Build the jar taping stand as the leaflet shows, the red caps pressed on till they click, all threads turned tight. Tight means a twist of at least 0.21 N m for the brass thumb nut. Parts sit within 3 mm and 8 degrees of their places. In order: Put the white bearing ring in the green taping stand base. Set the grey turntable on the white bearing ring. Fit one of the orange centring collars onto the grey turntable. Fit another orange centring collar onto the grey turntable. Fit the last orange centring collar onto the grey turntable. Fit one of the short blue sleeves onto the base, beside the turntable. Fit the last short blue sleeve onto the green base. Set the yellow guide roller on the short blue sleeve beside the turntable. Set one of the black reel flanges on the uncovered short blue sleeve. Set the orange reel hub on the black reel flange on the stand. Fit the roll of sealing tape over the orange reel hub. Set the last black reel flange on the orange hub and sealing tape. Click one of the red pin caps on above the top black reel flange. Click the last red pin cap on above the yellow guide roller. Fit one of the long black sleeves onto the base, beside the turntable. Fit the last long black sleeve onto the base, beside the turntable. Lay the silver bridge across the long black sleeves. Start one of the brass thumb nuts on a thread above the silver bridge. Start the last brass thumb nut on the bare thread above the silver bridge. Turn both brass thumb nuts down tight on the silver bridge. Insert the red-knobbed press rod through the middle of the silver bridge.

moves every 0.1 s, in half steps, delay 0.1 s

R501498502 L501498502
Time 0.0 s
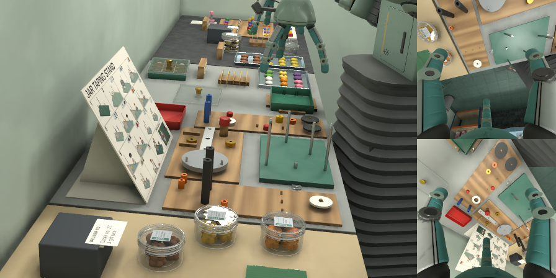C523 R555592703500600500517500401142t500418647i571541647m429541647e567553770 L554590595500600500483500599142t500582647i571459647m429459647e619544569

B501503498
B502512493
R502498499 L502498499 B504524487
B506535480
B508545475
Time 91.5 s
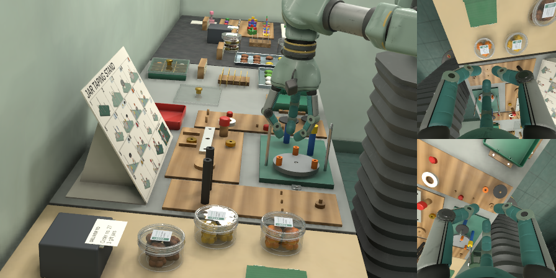C523 R579622708500600501599500484032t500476647i521512646m479512647e635560754 L549607524500600501404500471024t500520646i517490646m483490646e602549483

L492494529496502499500
hold
hold
hold
hold
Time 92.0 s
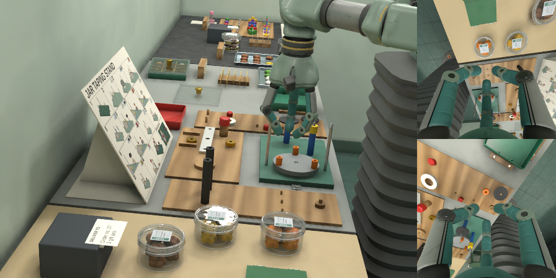C523 R578625712501600499599499484032t500476647i521512646m479512647e635560753 L547607529500600499404500471024t500520646i517490646m483490646e602548482

hold
hold
hold
hold
L501496502
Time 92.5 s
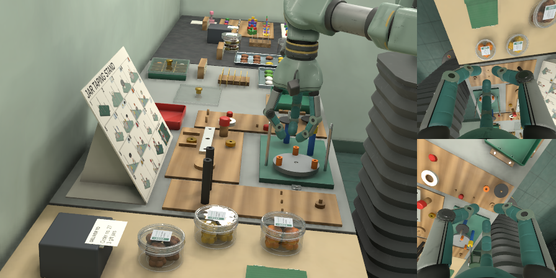C523 R578624710500600500599500484032t500476647i521512646m479512647e634560752 L548607527500600500404500471024t500520646i517490646m483490646e603548482

hold
R503500497 L503502497
R503510497e494514498 L503512497e498516501
R502526499e494530498 L502528499e497530503
R502544501e494548498 L502544501e497548503
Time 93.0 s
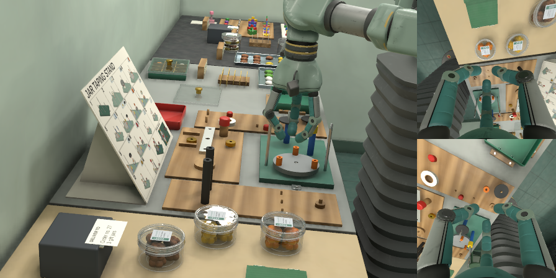C523 R578625710500600500599500484032t500476647i521512646m479512647e634560752 L548608527500600500404500471024t500520646i517490646m483490646e603549482

R502554501e494558498 L502556501e497558503
R502564501e494560498 L502564501e496564501
R502556499e494552498 L502556499e496556501
R502546499e494544498 L502546499e495546503
R502540499e496542499 L502540499e497542503
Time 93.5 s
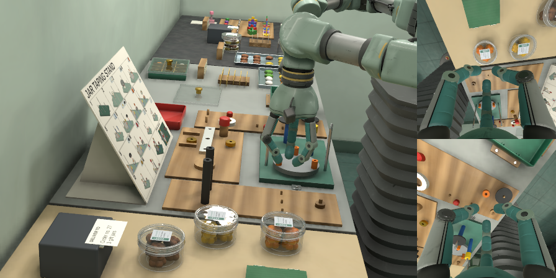C523 R578638710500600500599500484032t500476647i521512646m479512647e634572752 L548621527500600500404500471024t500520646i517490646m483490646e602561482

R502544501e496548499 L502546499e497548503
R502550501e494552498 L502550501e497554503
R502550501e494554498 L502550501e495556503
R501546498e494550498 L502546501e497550503
R501546498e494550498 L502546499e497550503
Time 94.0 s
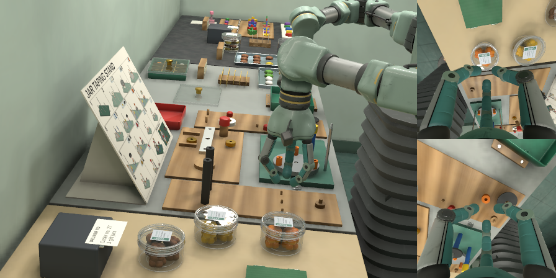C523 R578649710500600500599500484032t500476647i521512646m479512647e634583752 L548632527500600500404500471024t500520646i517490646m483490646e602572482

R502548499e496552499 L502548499e497550503
R502542501e496552499 L502542499e497550503
R502530501e496542499 L502530501e497540503
hold
hold
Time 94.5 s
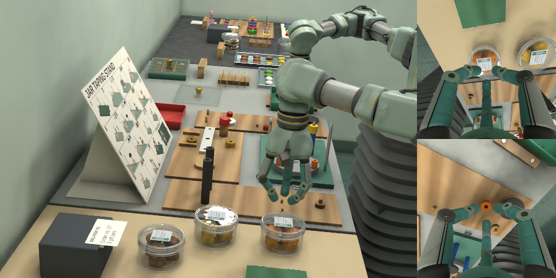C523 R578658710500600500599500484032t500476647i521512646m479512647e634594752 L548642527500600500404500471024t500520646i517490646m483490646e603582482

hold
hold
hold
hold
R502500499500494500500 L491498510500502500500t500502500i502499500m498499500
R502502499500486500500 L479496523500506500500
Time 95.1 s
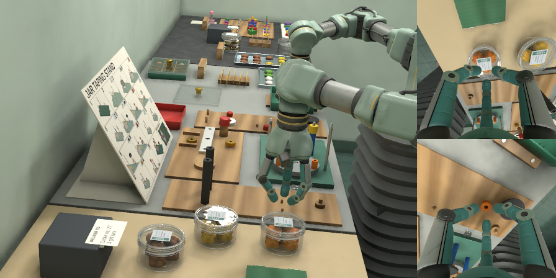C523 R578658710500600500599500484032t500476647i521512646m479512647e634595752 L548642527500600500404500471024t500520646i517490646m483490646e603583482

R502504499500478500500 L462492541500510500500
R502506499500472500500 L447490556500514500500
R502506499500472500500 L433488571500518500500
R502504499500476500500 L425486579500520500500
L421486584501520502500
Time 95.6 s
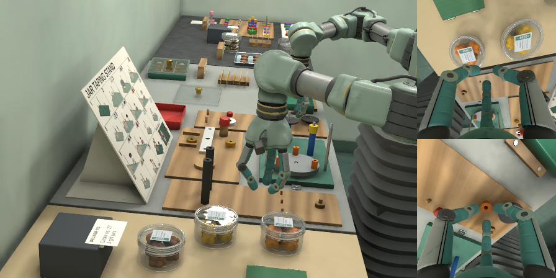C523 R578660710500600500600500502032t500476647i521512646m479512647e634595752 L537640538501600500402501481028t500522646i519489646m481489646e593581491

L421486584501520502500
L421486584501520502500
L422486582499520502500
L426486579499520502500
L433488571499518502500
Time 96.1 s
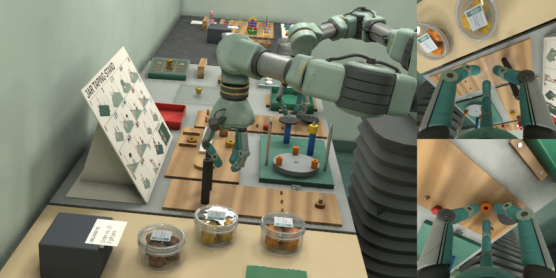C523 R578660710500600500600500506032t500476647i521512646m479512647e634595752 L519637557500600500400500496028t500522646i519489646m481489646e577579512

L448490554500514500500
L463492538502510501500
L482494520
L494496507
L500496500499500502500
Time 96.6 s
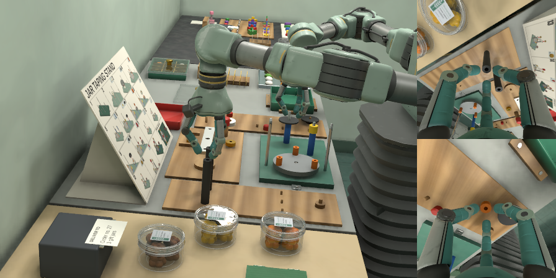C523 R578660710500600500600500506032t500476647i521512646m479512647e634595752 L509636567501600500400501505028t500522646i519489646m481489646e570578530

L502498499
hold
R501500498
R501510498499498502500
R502520499
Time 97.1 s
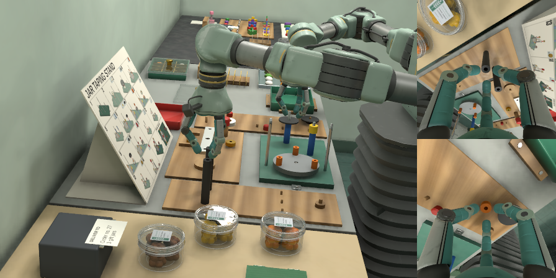C523 R578660710500600500600500506032t500476647i521512646m479512647e634595752 L509636568500600500400500505028t500522646i519489646m481489646e570578530

R502526499
R502524499
R501518498
R501512498
hold
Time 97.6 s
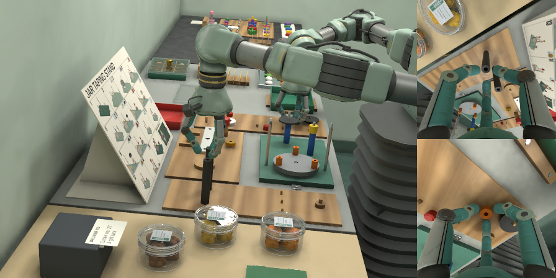C523 R578666710500600499600500507032t500476647i521512646m479512647e634596752 L509636568500600500400500505028t500522646i519489646m481489646e570578530

Rt500505500i497498500m504498500
Ri496498500m505497500
R502498499502502501500t500506500i496498500
Rt500506500i496498500m505497500
R503496497t500505500i496498500m505497500
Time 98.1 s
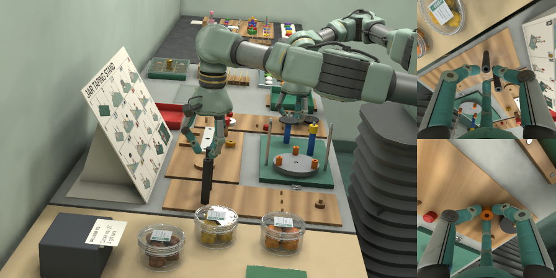C523 R578666710500600500600500506023t500482647i517510646m483510647e634597752 L509636567500600500400500505028t500522646i519489646m481489646e570578530

R500484494500502500500t500501500i496498500m503498500
R498468485500504500500t500504498i495497498m506497497
R495446465500510500500t500509495i490494494m511494493
R490432445500516500500t500512494i486492492m515492491
R486424424500522500500
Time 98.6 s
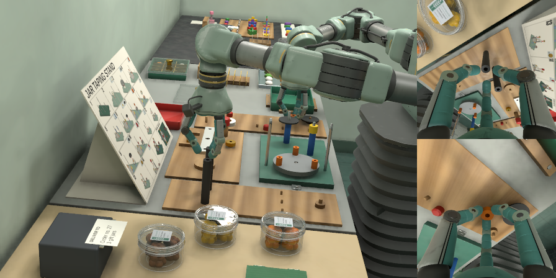C523 R578660706500600500600500502018t500484647i516509647m485509647e632596752 L509636568500600500400500505028t500522646i519489646m481489646e570578530

R483424410500526500500
R481426402500530500500
R480428399500530500500
R480432397500530500500e403458445
R481434395500530500500
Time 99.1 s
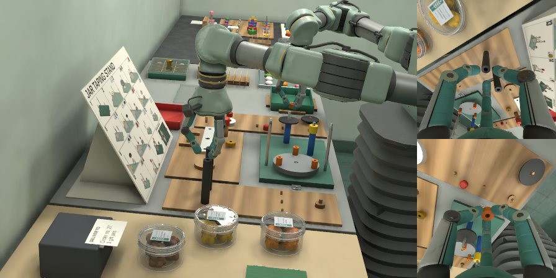C523 R573645686499600500598501481018t500484646i516509646m485509646e615589745 L509636568500600500400500505028t500522646i519489646m481489646e570578530

R482440400500530500500
R484446408500528500500
R487458426498522499500
R490470445498516499500
R496482468498510499500
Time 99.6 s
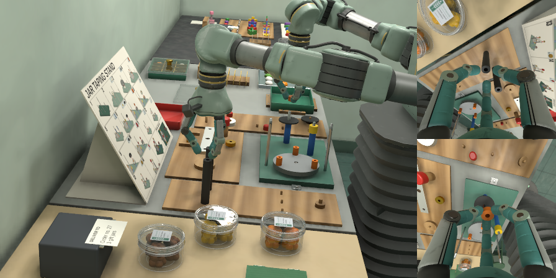C523 R569633666500600500592500462018t500484646i516509646m485509646e597581732 L509636567500600500400500505028t500522646i519489646m481489646e570578530

hold
hold
hold
R498516499
R496534499
R496544499
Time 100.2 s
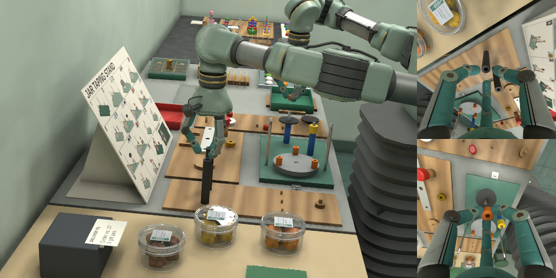C523 R568632664500600500591500459018t500484646i516509646m485509646e594581729 L509636567500600500400500505028t500522646i519489646m481489646e570578530

R498538499
R502526501
R502516499
R502512499
R502508499
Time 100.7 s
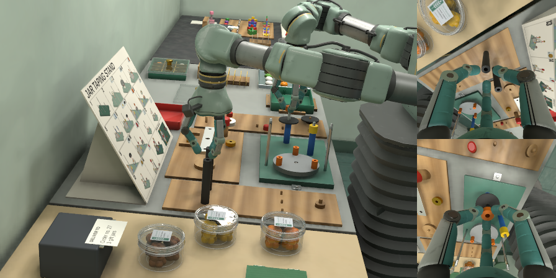C523 R567640664500600500591500459018t500484646i516509646m485509646e593585729 L509636567500600500400500505028t500522646i519489646m481489646e570578530

R502504499
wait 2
R502498499
hold
R502500499
R502508499
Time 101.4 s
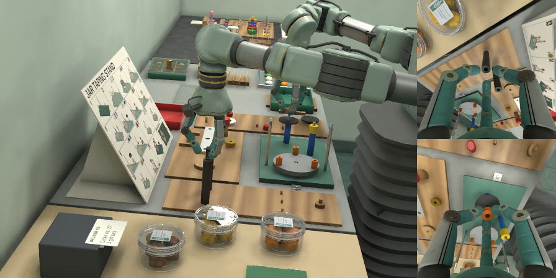C523 R567642664500600500591500459018t500484646i516509646m485509646e593586729 L509636567500600500400500505028t500522646i519489646m481489646e570578530

R502518499
R502522499
R502520501
R502514501
R502510499t500508497i489494494m510494495
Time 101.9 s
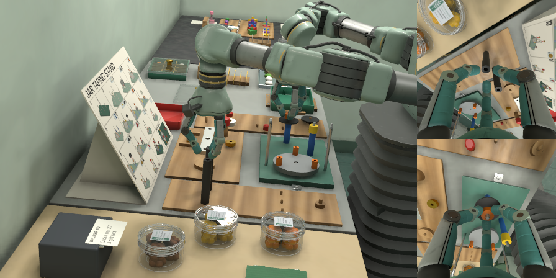C523 R567646664500600500591500459018t500484646i516509646m485509646e593588729 L509636567500600500400500505028t500522646i519489646m481489646e570578530

R501504498502502501500t500503499i496498498m503498498
Rt500499500i501500500m499500500
R502498499500502500500t500498500i502501500m498501500
R502496499t500497500i503502500m497502500
R499482502t500496500i504502500m497502500
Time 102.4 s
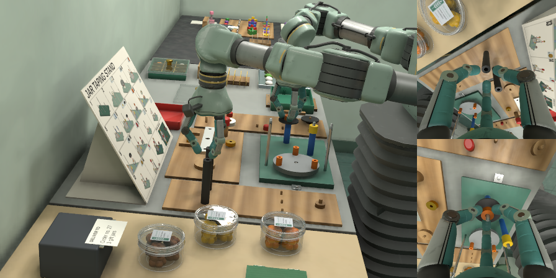C523 R567647664500600500591500458022t500482647i517510646m483510647e593589729 L509636567500600500400500505028t500522646i519489646m481489646e570578530

R492466506t500493500i504503500m496503500
R470456525t500495500i502501500m497502500
R448462546t500496500i502501500m497502500
R426484567t500490500i508505500m491505500
R412510578t500485500i513507500m487507500
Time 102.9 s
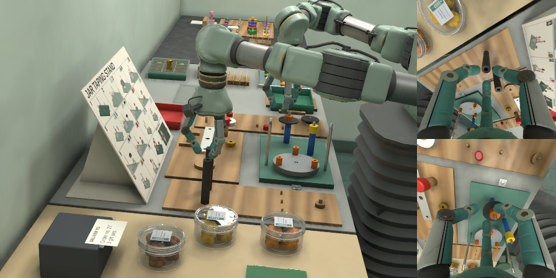C523 R561641669500600500591500458034t500475647i521512646m479513647e594586730 L509636567500600500400500505028t500522646i519489646m481489646e570578530

R408532580502502501500
R410544579i507504500
R412552578
R413554576
R418556571
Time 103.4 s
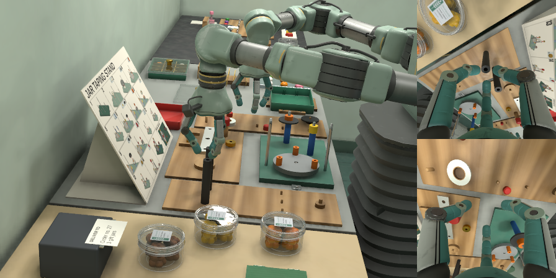C523 R541649687501600500590499457062t500461647i534519647m466519647e596588732 L509636568500600500400500505028t500522646i519489646m481489646e570578530

R424552564
R441544550
R459532536
R478516519
hold
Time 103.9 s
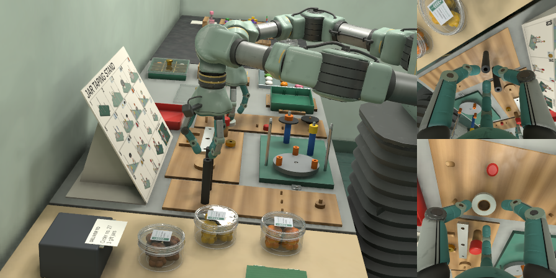C523 R526660699500600500590500457062t500461647i534519647m466519647e591594728 L509636568500600500400500505028t500522646i519489646m481489646e570578530

R500498500
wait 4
R503496497
hold
hold
hold
R501506496
R503518497
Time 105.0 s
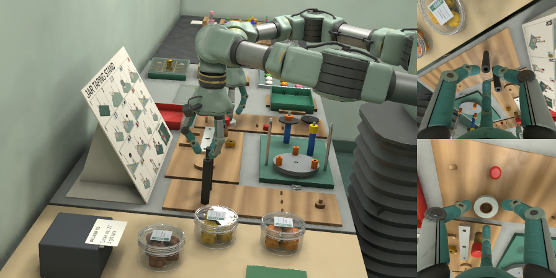C523 R526660700500600500590500457062t500461647i534519647m466519647e591594728 L509636568500600500400500505028t500522646i519489646m481489646e570578530

R502526499
R502524499
R502518499
R502512499
hold
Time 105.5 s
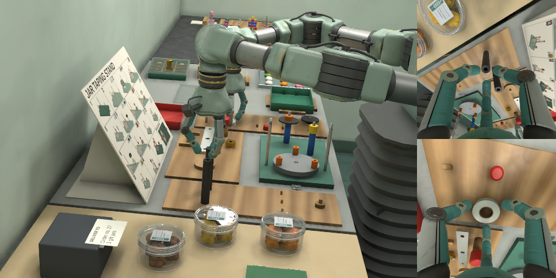C523 R526665700500600500590500457062t500461647i534519647m466519647e590597728 L509636568500600500400500505028t500522646i519489646m481489646e570578530

Rt500504500i496498500m504498500
R502498499500502500500t500512500i490494500m510494500
R502496499500504500500t500512500i490494500m510494500
Rt500513500i490494500m511494500
R503494497t500503498i496498498m504497498
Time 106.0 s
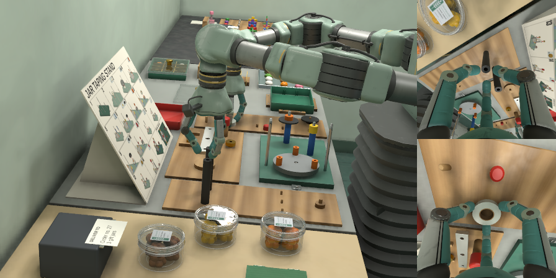C523 R526666700500600500590500456050t500468647i529517647m471517647e590598727 L509636568500600500400500505028t500522646i519489646m481489646e570578530

R504482495t500506497i491494496m510494496
R508466494t500510495i485491493m515490493
R519440484t500512496i486491494m515491494
R534422474m515492494
R551414458500498500500i487492495
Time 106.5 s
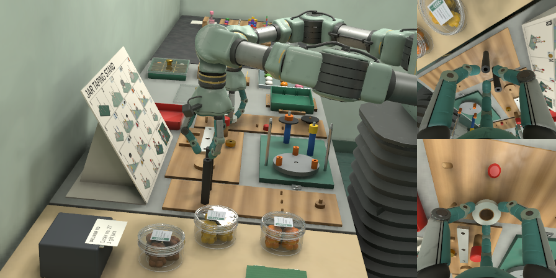C523 R527661699500600500590500456048t500468647i527516646m472516647e591595728 L509636568500600500400500505028t500522646i519489646m481489646e570578530

R565414445
R576422436
R581430433500498500500
R584438428
R587444426498498499500
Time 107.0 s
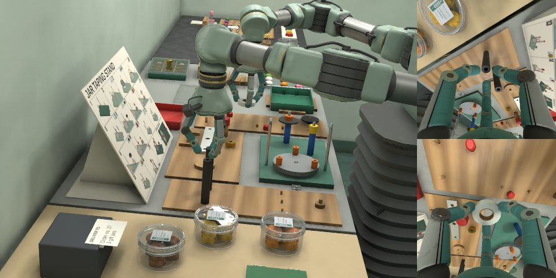C523 R540644687499600500590501457048t500468647i528516646m472516647e596586732 L509636567500600500400500505028t500522646i519489646m481489646e570578530

R591454425499498498500
R591462423
R589476425501496498500
R581488433
R562506448
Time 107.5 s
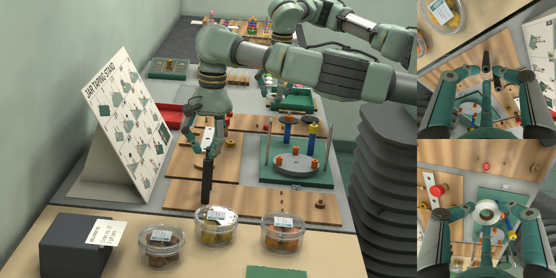C523 R560635671499600500591501458048t500468647i528516646m472516647e596582731 L509636567500600500400500505028t500522646i519489646m481489646e570578530

R540518467
R521526483
R508526492e496514501
R503526497e498512501
R502522499
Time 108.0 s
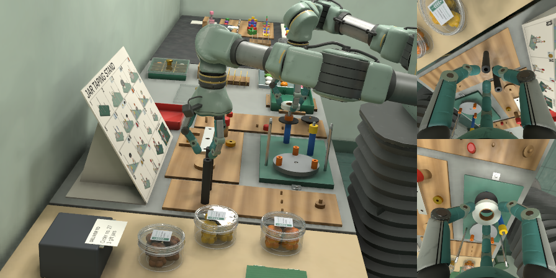C523 R568638664500600500591500459048t500468647i528516646m472516647e593585729 L509636567500600500400500505028t500522646i519489646m481489646e570578530

R502514499
hold
hold
R502498501
hold
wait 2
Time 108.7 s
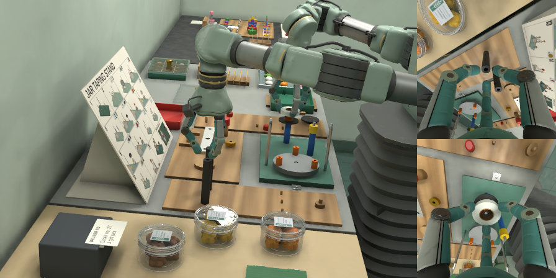C523 R568642664500600500591500459048t500468647i528516646m472516647e593586729 L509636567500600500400500505028t500522646i519489646m481489646e570578530

hold
R500498500
hold
hold
R502498499
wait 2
R502500501487500501500
R501502504477500500500
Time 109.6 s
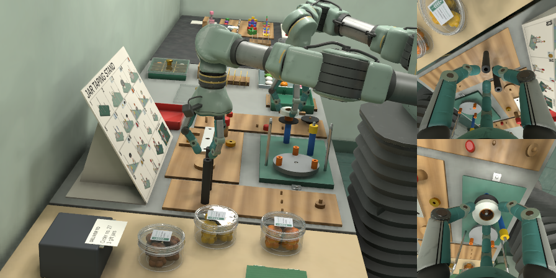C523 R568642664500600500591500459048t500468647i528516646m472516647e593586729 L509636567500600500400500505028t500522646i519489646m481489646e570578530

R502504507477500500500
R503504505485500500500
R502504499
R501506496
R502506494506500502500
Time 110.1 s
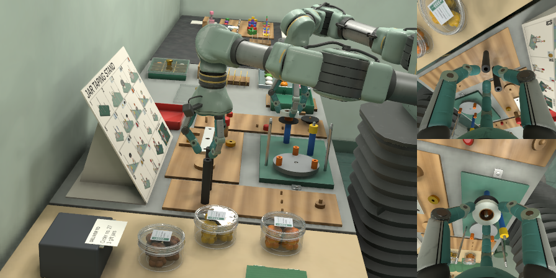C523 R568644664500599488591495459048t500468647i528516646m472516647e598591734 L509636568500600500400500505028t500522646i519489646m481489646e570578530

R502504494512500501500
R502504494518500501500
R502502494518500501500
R502500494515500500500
R503498497
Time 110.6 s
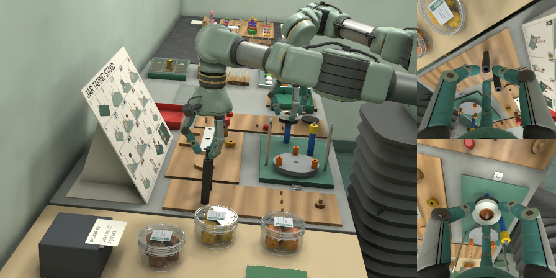C523 R568645664500600498591499459048t500468647i528516646m472516647e594589731 L509636567500600500400500505028t500522646i519489646m481489646e570578530

hold
hold
hold
R502502499
R502506499
R502508499
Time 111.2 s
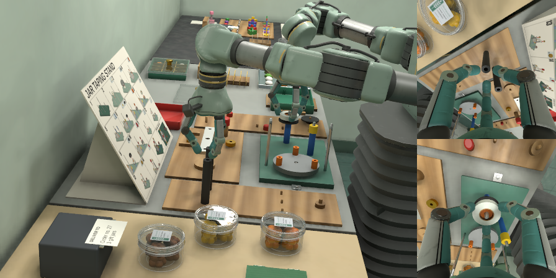C523 R568646664500600500591500459048t500468647i528516646m472516647e593588729 L509636567500600500400500505028t500522646i519489646m481489646e570578530

R502508499t500509497i490494497m511494496
R501504498500502500500t500503499i497498499m504498499
Rt500499500i501500500m499500500
R502500499500502500500t500498500i502501500m498501500
R502498501t500497500i502501500m497501500
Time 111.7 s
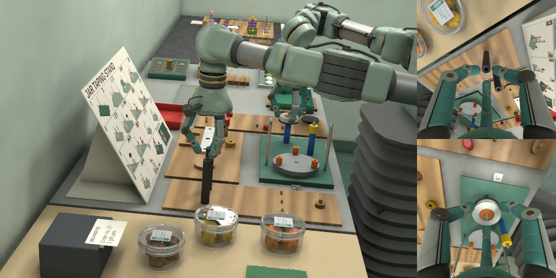C523 R568647663500600500591500458051t500467647i529517647m471517647e593589729 L509636567500600500400500505028t500522646i519489646m481489646e570578530

R503484503t500496500i503502500m497502500
R506464508t500495500i504503500m496502500
R517448528500498500500i503502500m497502500
R529442552500496500500
R543452578500494500500
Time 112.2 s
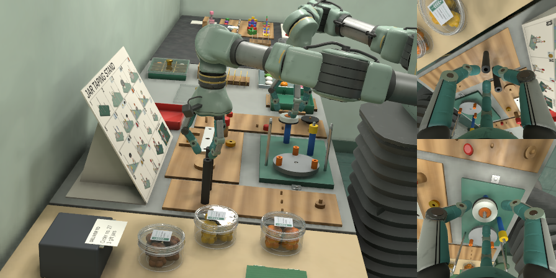C523 R569641666500600500591500458061t500461647i533519647m466519647e594587731 L509636567500600500400500505028t500522646i519489646m481489646e570578530

R553470595500494500500t500498500i502501500m498501500
R558492605500492500500
R559508609500492500500
R558522607502492501500
R556534605502492501500
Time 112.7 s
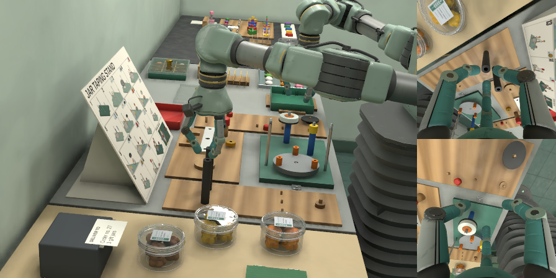C523 R581638688500600499593500463065t500459647i535520647m465520647e617586745 L509636568500600500400500505028t500522646i519489646m481489646e570578530

R552548597502492501500
R549560592501494498500
R543570578502494499500
R533574561502496501500
R523566537
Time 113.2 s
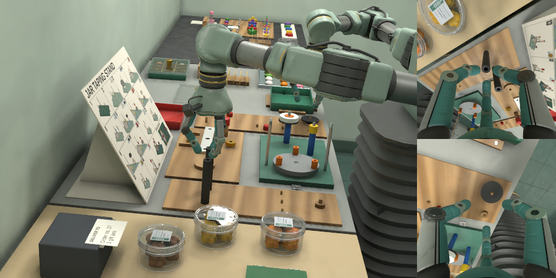C523 R591651709500600500595500468065t500459647i535520647m465520647e643595754 L509636568500600500400500505028t500522646i519489646m481489646e570578530

R512552518
R505530505
R502512501500500500500
hold
hold
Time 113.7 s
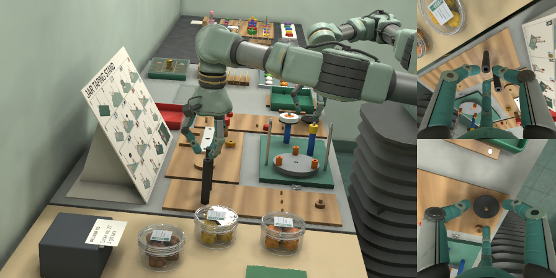C523 R593660713500600500595500469065t500459647i535520647m465520647e650597755 L509636567500600500400500505028t500522646i519489646m481489646e570578530

R502508499
R502518499
R502524499
R502522499
R501516498
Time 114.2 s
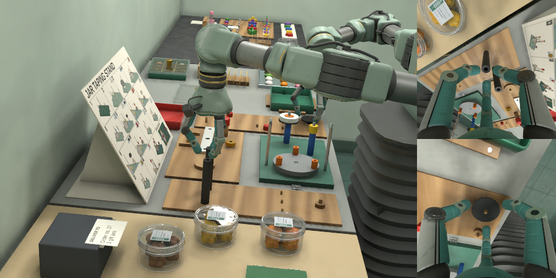C523 R593663713500600500595500469065t500459647i535520647m465520647e650597755 L509636568500600500400500505028t500522646i519489646m481489646e570578530

R501512498
hold
Rt500504500i496498500m504498500
Rt500512500i490494500m511494500
R503496497500502500500t500512500i490494500
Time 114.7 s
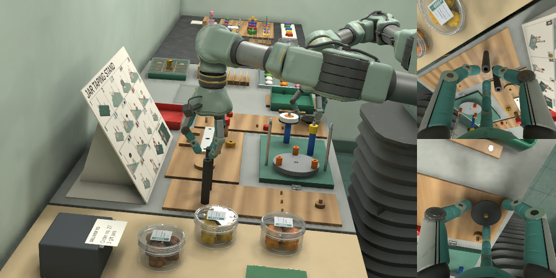C523 R593666713500600500595500469061t500461647i533519647m466519647e649598755 L509636568500600500400500505028t500522646i519489646m481489646e570578530

Rt500513500i490494500m511494500
R502494499t500503498i496498498m504498498
R502480499t500507497i491495496m509494496
R503460497t500511495i485492494m514491494
R500430494t500512496m514491494
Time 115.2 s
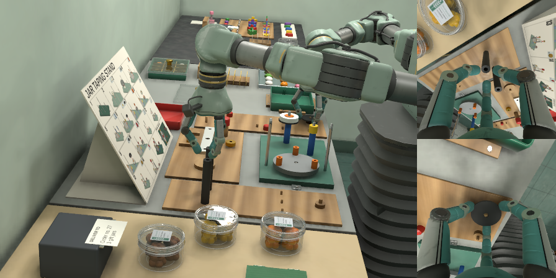C523 R593664713500600500595500468051t500467647i529517647m471517647e650598755 L509636568500600500400500505028t500522646i519489646m481489646e570578530

R497406489
R488392470
R477392448500498500500
R465408424501496498500e396458480
R455428407501496498500
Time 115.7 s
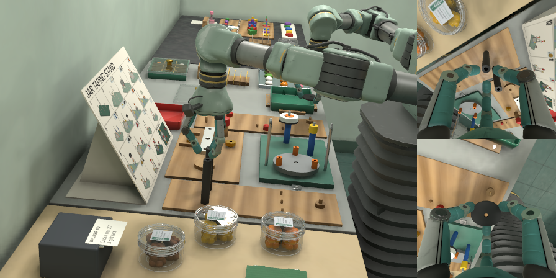C523 R590644707499600499595500469050t500468647i529517646m471517646e644595754 L509636568500600500400500505028t500522646i519489646m481489646e570578530

R448452393502496499500
R446470386500496500500
R445488381500494500500
R445498383498494501500
R448506388499494502500
